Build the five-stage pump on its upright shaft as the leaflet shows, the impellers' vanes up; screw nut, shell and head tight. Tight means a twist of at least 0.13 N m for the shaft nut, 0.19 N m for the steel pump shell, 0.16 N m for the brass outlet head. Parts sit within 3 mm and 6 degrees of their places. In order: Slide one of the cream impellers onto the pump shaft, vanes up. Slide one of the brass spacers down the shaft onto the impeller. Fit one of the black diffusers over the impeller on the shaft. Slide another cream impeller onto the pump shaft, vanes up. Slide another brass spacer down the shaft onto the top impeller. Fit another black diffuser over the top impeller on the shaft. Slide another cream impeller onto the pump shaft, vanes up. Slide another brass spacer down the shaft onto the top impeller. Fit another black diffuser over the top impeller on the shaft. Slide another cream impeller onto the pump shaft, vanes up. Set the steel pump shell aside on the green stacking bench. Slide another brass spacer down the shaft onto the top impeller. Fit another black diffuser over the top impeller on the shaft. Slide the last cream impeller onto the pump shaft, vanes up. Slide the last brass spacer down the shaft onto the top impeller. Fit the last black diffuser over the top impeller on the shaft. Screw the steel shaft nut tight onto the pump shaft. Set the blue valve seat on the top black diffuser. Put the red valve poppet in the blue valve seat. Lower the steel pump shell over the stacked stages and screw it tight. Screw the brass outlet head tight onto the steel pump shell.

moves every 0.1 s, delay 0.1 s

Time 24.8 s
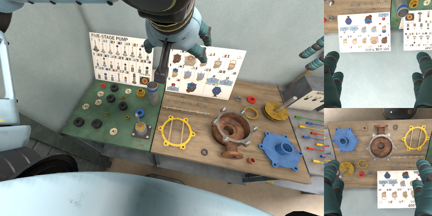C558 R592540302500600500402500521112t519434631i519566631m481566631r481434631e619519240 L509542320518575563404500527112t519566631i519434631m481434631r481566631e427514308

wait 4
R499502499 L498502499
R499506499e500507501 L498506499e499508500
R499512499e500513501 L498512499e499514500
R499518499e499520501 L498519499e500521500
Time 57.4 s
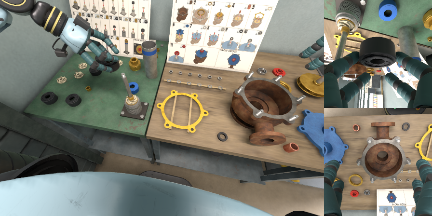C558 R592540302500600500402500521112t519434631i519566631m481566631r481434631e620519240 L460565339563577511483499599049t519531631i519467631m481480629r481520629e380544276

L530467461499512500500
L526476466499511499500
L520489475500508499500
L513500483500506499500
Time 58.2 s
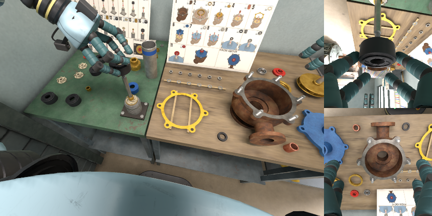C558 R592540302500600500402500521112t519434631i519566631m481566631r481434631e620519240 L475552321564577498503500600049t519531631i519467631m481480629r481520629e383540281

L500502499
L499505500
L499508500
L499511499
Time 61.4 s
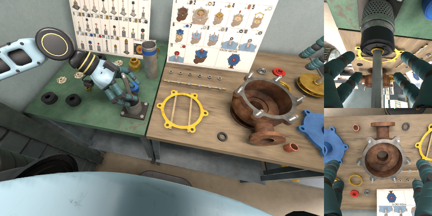C558 R592540302500600500402500521112t519434631i519566631m481566631r481434631e620519240 L475582321564577498503500600069t519542631i519457631m481465631r481535631e379546275

L497429506499499500500m500498500r500502500e509486516
L494435514500498499500e509485517
L491446522500496499500r500501500
L487464532500495499500m500499500
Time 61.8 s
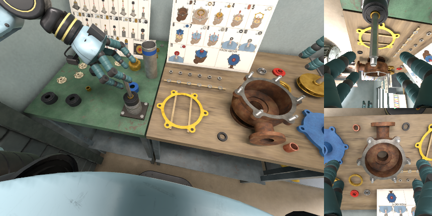C558 R592540302500600500402500521112t519434631i519566631m481566631r481434631e620519240 L474563322564577498503500600065t519540631i519459631m481461631r481539631e381542279

L483479541500493499500
L479497551500491499500
L475513559500489499500
L473527564500488499500
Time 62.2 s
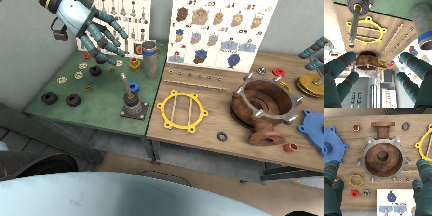C558 R592540302500600500402500521112t519434631i519566631m481566631r481434631e620519240 L469552336565576503495500600065t519540631i519459631m481460631r481539631e384540284

L472537565501488499500
L473544563501488500500
L474549560502489500500e510508514
L474552558502489500500e512509517
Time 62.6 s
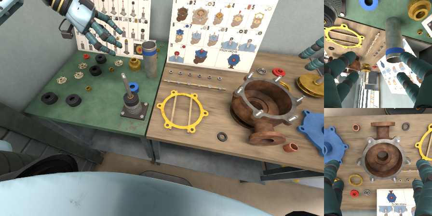C558 R592540302500600500402500521112t519434631i519566631m481566631r481434631e620519240 L460562357565575510483501599065t519540631i519459631m481460631r481540631e387542288

L475554557502489500500e515510519
L475556555501489500500e519512522
L476557553501489500500
L479554548501490501500
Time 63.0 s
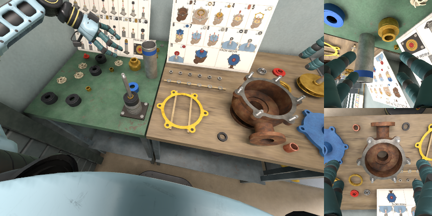C558 R592540302500600500402500521112t519434631i519566631m481566631r481434631e620519240 L452579377564574517472501596065t519540631i519459631m481460631r481540631e392545295

L482549541502491501500
L486540530502493501500
L490531521
L494519511501497501500
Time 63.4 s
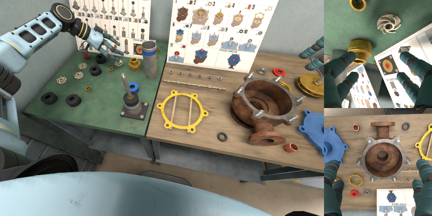C558 R592540302500600500402500521112t519434631i519566631m481566631r481434631e620519239 L446596392563574523464501593065t519540631i519459631m481460631r481540631e401551302

hold
hold
hold
hold
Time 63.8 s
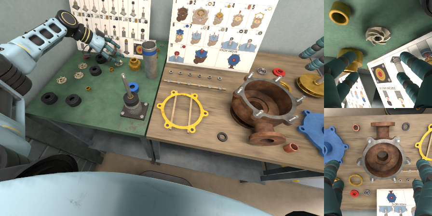C558 R592540302500600500402500521112t519434631i519566631m481566631r481434631e620519239 L445600395562574525462501592065t519540631i519459631m481460631r481540631e403553304

L500504499t500495500i500504500m500505500r500495500
L500509499
L500516498t500495500i500504500
L500519498t499500500i500501500m500501500r500499500
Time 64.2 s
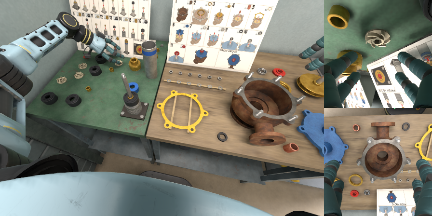C558 R592540302500600500402500521112t519434631i519566631m481566631r481434631e620519239 L445602395562574526461500592058t519536631i519462631m481463631r481536631e403554304

L500519498t500496499i500506499m500506499r500494499
L500514499t500499500i500503500m500502500r500499500
L500509499t500496499i500505499m500505499r500495499
Lt500500501i500501500m500499500r500501500
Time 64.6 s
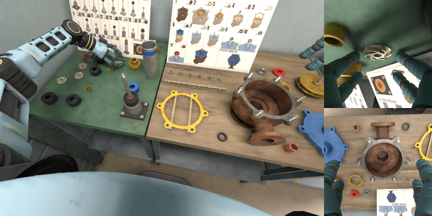C558 R592540302500600500402500521112t519434631i519566631m481566631r481434631e620519239 L445608395562574526461500592051t519534631i519466631m481467631r481533631e404556305

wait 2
L500502499500500500500t500501500
Li500499500
Lt500502500
hold
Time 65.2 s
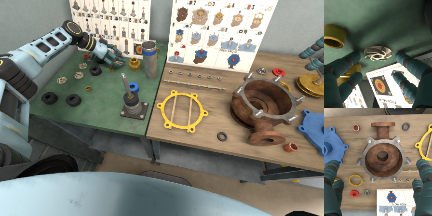C558 R592540302500600500402500521112t519434631i519566631m481566631r481434631e620519240 L444608395562574526461500592051t518533631i519466631m481466631r481534631e404557305

Lt500489500i500512500m500512500r500488500
Lt500488500
Lm500512500r500488500
Lt500495500i500506500m500505500r500495500
Lt500498500i500502500
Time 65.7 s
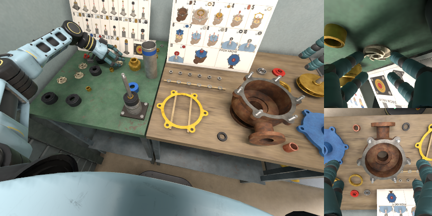C558 R592540302500600500402500521112t519434631i519566631m481566631r481434631e620519240 L444608395562574526461500592038t518525631i519471631m481477631r481522631e404557305

Lt500495498i500508498m500505498r500495498
Lt501493498i500512497m500508497r500492497
hold
Lt500493499m500506499r500494499
Li500512498
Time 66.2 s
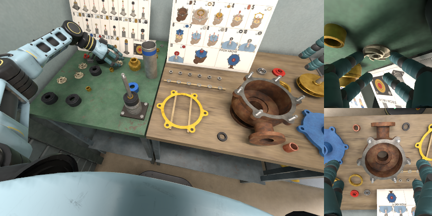C558 R592540302500600500402500521112t519434631i519566631m481566631r481434631e620519240 L444608395562574526461500592037t518524631i519471631m481484629r481516629e404557305

hold
hold
hold
L501494498
L502484496e494489496
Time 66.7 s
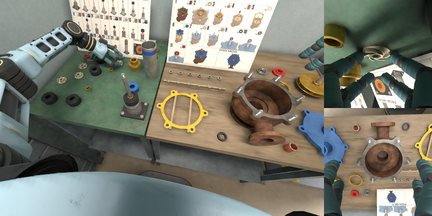C558 R592540302500600500402500521112t519434631i519566631m481566631r481434631e620519240 L444608395562574526461500592036t518524631i519471631m481487629r481513629e404557305

L505471488500502500500t501494498i500511498m500498500r500502500
L508461478500503500500t501496499i500507499m500495501r500505501
L512455467500505500500
L515453460500506500500i500508499m500497501r500503501
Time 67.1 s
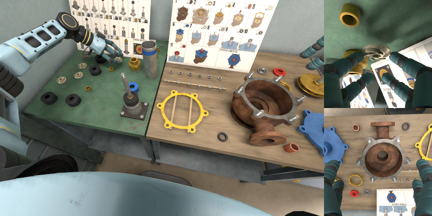C558 R592539302500600500402500521112t519434631i519566631m481566631r481434631e620519239 L446599390562575525463500593037t519524631i519471631m481485629r481515629e400552302

L518454454500508499500t500495499i500509498m500499500r500501500
L520455452500508499500t500494499i500511498m500502500r500498500
L521457450499509499500t500493498i500512497m500503499r500497499
L521458449499509500500m500504499r500496499
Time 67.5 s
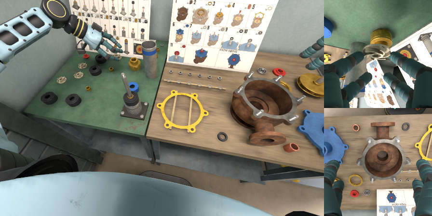C558 R592540302500600500402500521112t519434631i519566631m481566631r481434631e620519240 L452584376564574521469499595037t519524631i519471631m481483630r481516630e391547294

L521460447499509500500
L521460447499509500500
L521462446499509500500
L522463446499509500500
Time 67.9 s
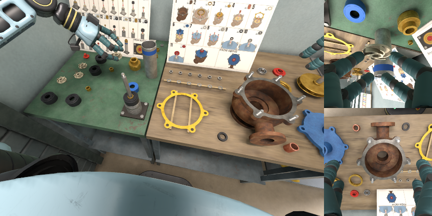C558 R592540302500600500402500521112t519434631i519566631m481566631r481434631e620519240 L459571359565574515478499598036t519524631i519472631m481486629r481513629e386545287

L522464445499510499500
L522466444499510499500
L522468444500510500500e496493491
L522471445500510500500e497492493
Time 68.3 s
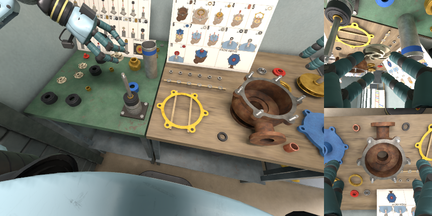C558 R592540302500600500402500521112t519434631i519566631m481566631r481434631e620519240 L467559341566574508488499599036t519524631i519472631m481487629r481513629e383543282

L520478450499509500500
L517485456499508500500i501512498
L513495467i501512498
L509502477499504499500i501512498
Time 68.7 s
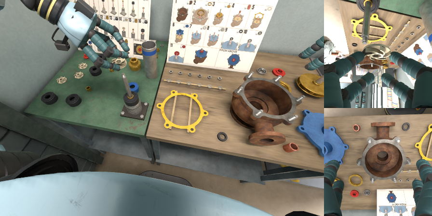C558 R592540302500600500402500521112t519434631i519566631m481566631r481434631e620519240 L473553325566575502497499600036t519524631i519472631m481487629r481513629e382541279

L505504487i502512498
Lt499495499i502509498m500497501r500503501
L500501498500501500500t499496499i502507498m500495501r500505501
Li502507498
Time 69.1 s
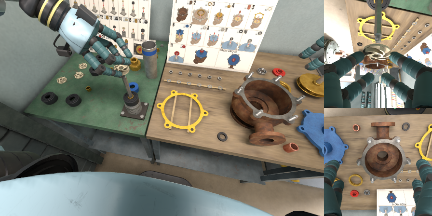C558 R592540302500600500402500521112t519434631i519566631m481566631r481434631e620519240 L475554321567574500500500600036t519524631i519471631m481486629r481514629e381541278

Li502507499
Li502507498
L500501499500501500500i502507498
L499502500500503500500i502508498
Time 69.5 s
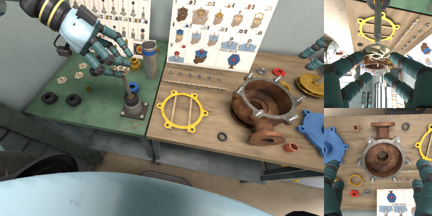C558 R592540302500600500402500521112t519434631i519566631m481566631r481434631e620519240 L475554321567574500500500600037t518524631i519471631m481482630r481518630e381541278

L499506501500503500500i502507499
L499509501i502507499
L500511500i502507499
L500512499i502508499
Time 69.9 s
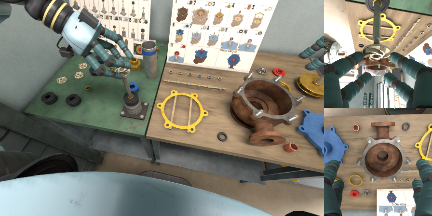C558 R592540302500600500402500521112t519434631i519566631m481566631r481434631e620519240 L475555321567574498503500600037t518524631i519471631m481482630r481518630e381542278

L500514498i502508499
L500516498i502508499
L500522499i502507498
L500531499i502507498
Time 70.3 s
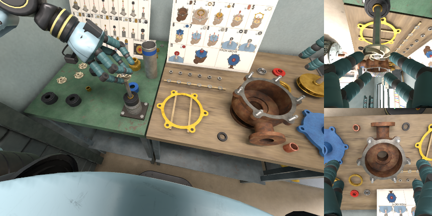C558 R592540302500600500402500521112t519434631i519566631m481566631r481434631e620519240 L475561321567574498503500600037t518524631i519471631m481482630r481518630e381543277

L499538499i502508498
L500540499t500497500i502508499
L500537499i502508499
L500533499t500496500i502509499m500501500r500499500
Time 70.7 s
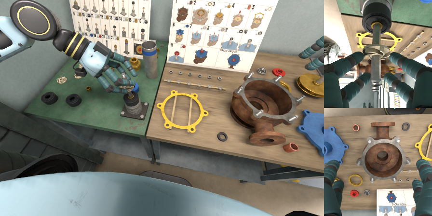C558 R592540302500600500402500521112t519434631i519566631m481566631r481434631e620519240 L475573321567574498503500600037t518524631i519471631m481482630r481518630e380545275

L500527499i502508499m500500501r500501500
L500523499i502507499
L500516499i502508499m500499500
L500509499i502508499
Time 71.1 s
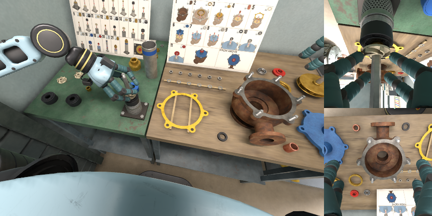C558 R592540302500600500402500521112t519434631i519566631m481566631r481434631e620519240 L475583321567574498503500600037t518524631i519471631m481482630r481518630e379546274

Li502508499
Li502508499r500499500
Li502508499m500501500
Lt500495499i502509499m500502500r500498500
Lt500496499i501507499
Lt500499500i500502500m500500499r500500499
L501499499t500501500i500499500m500498500r500502500
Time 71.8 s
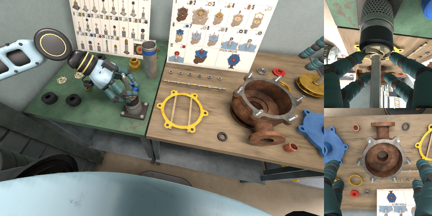C558 R592540302500600500402500521112t519434631i519566631m481566631r481434631e620519240 L474584321567574498503500600037t518524632i519471631m481483630r481517630e379546273

L501498499t500503500i500497500m500495500r500505500
L501495499t500505500i500495500m500493501r500507501
L500486499t500509499i500491499m500487501r500513501
L500475499t501507499i500494499
L500458499t501504500i500500499m500491501r500509501
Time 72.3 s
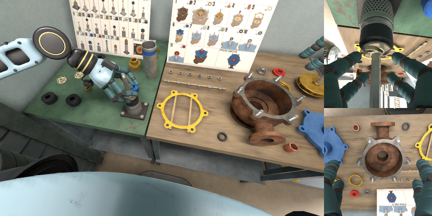C558 R592540302500600500402500521112t519434631i519566631m481566631r481434631e620519240 L475582321567574498503500600047t518530631i519466631m481476630r481523630e379546273

L500444500i500503500
L497436503
L494436508500498500500r500502500
L489446517500496500500i500501500m500499500e507489513
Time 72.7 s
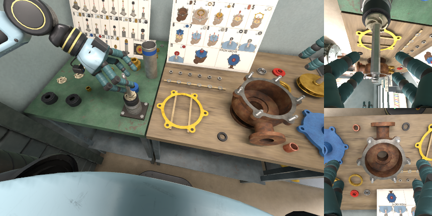C558 R592540302500600500402500521112t519434631i519566631m481566631r481434631e620519240 L474566322567575498503500600052t519534631i519466631m481468631r481532631e380544276

L484460526500493500500r500501500
L477478538500490500500
L470494548500488500500
L465510556500485501500
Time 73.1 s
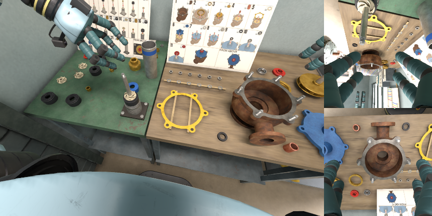C558 R592540302500600500402500521112t519434631i519566631m481566631r481434631e620519240 L469551330566575503496500600051t519534631i519466631m481467631r481533631e382541280

L461524561500484501500
L461536561500484502500
L462544559501484502500
L464550556501484502500
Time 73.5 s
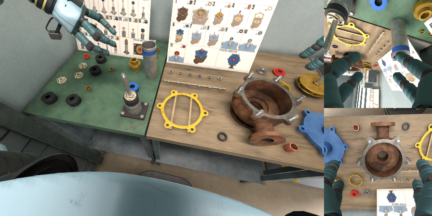C558 R592540302500600500402500521112t519434631i519566631m481566631r481434631e620519240 L458557350565575513480501598051t519534631i519466631m481467631r481533631e383542282

L466555554501485502500
Re500501501 L468559550501486502500e507507512
L471563545501487502500
L475562537501489502500
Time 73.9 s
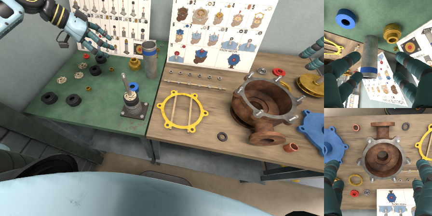C558 R592540302500600500402500521112t519434631i519566631m481566631r481434631e620519240 L446574368561576522464501593051t519534631i519466631m481467631r481533631e385545286

L480559528501491501500
L487549518501494501500
L492538510
L496523504501498501500
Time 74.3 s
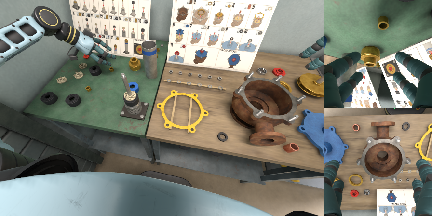C558 R592540302500600500402500521112t519434631i519566631m481566631r481434631e620519240 L439593379558576528455501589051t519534631i519466631m481467631r481533631e388549289

hold
L499504499
hold
hold
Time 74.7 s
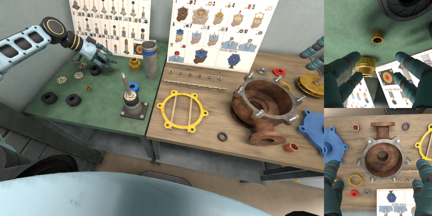C558 R592540302500600500402500521112t519434631i519566631m481566631r481434631e620519240 L438599381557577530453500589051t519534631i519466631m481467631r481533631e388550290

hold
L501504499t500495499i500510500m500505500r500495500
L501508498
L501515498t500495500i500505500m500505500
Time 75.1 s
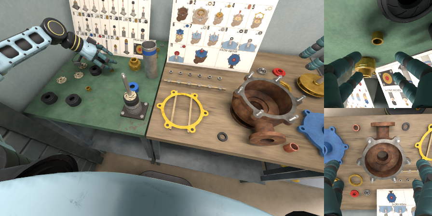C558 R592540302500600500402500521112t519434631i519566631m481566631r481434631e620519240 L438600381557577530453500588049t519533631i519468631m481468631r481532631e388550290

L500518498t500495500i500504500m500505500r500495500
L500518499t500496500m500505500r500495500
L500514499t500496500
Lt500497499i500505499m500505499r500495499
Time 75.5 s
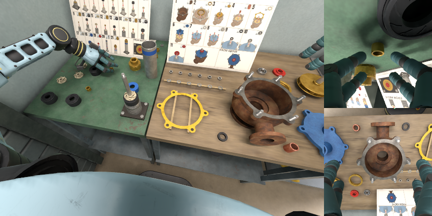C558 R592540302500600500402500521112t519434631i519566631m481566631r481434631e620519240 L438606381557577530453500588034t519526631i519475631m481474631r481526631e389552290

Lt500498500i500501500m500502500r500498500
Lt500497499i500505499m500505499r500495499
Lt500501500i500499500m500499500r500501500
Lt500500501r500501501
Lt500501501i500498501r500502501
Lt500489501i500510501m500511501r500489501
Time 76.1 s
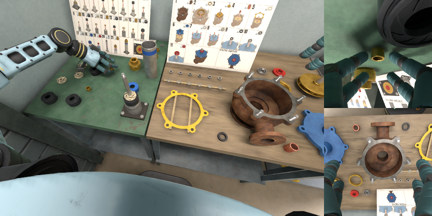C558 R592540302500600500402500521112t519434631i519566631m481566631r481434631e620519240 L438608381557577530453500588030t519524631i519477630m481477631r481523631e389552291

Lt500497500i500501500m500502500r500498500
Lt500495498i500507498m500508498r500492498
Lt500494500i500506500m500506500r500494500
Lt500495500i500504500m500504500r500495500
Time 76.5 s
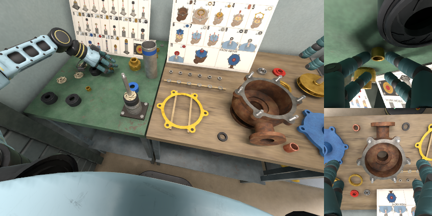C558 R592540302500600500402500521112t519434631i519566631m481566631r481434631e620519240 L438608381557577530453500588020t519518630i519482630m481483630r481517631e389552291

Lt500502501i500498501m500503501
Lt500498499i500503499m500501500r500499499
Lt500495498i500509497m500505498r500494498
Lt500491496i500513495m500510495r500490495
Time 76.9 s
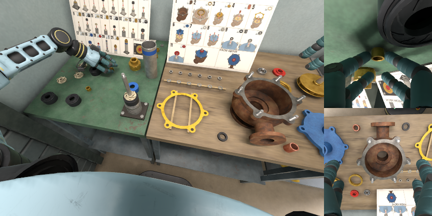C558 R592540302500600500402500521112t519434631i519566631m481566631r481434631e620519240 L438608381557577530453500588018t519517631i519483631m481486631r481513631e389552291

Lt500491497i500514495m500511496r500489496
Lt500491497i500514495m500508497
hold
hold
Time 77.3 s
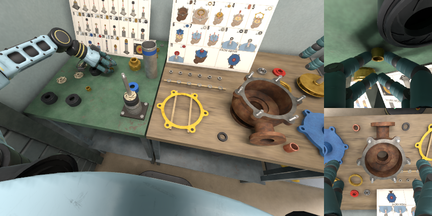C558 R592540302500600500402500521112t519434631i519566631m481566631r481434631e620519240 L438608381557577530453500588015t519515631i519484631m481493628r481506628e389552291

L500491499
L501481497
L504467493500501500500
L508457487500503500500e494487494
